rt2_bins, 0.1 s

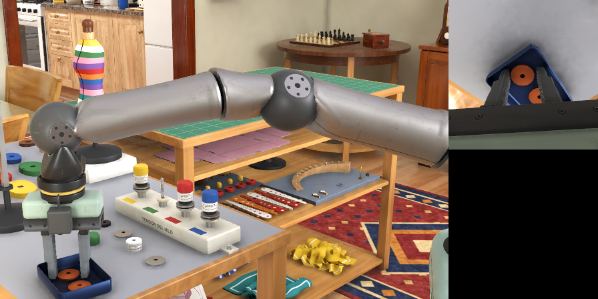R 684 320 16, 0 0 -100, -94 -34 0, 37. Base. Camera 207 1084 465, 27 -92 -29, -96 -28 0

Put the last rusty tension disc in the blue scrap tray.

0 128 128 132 128 128 128 147 128 128 128
